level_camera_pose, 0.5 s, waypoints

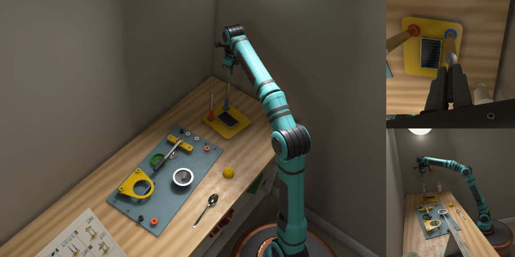R 178 1080 1243, 0 100 0, 48 0 88, 7. Base. Camera 1347, 0 77 64, 100 0 0
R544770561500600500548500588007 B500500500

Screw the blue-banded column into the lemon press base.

R544770561500600500582500558000
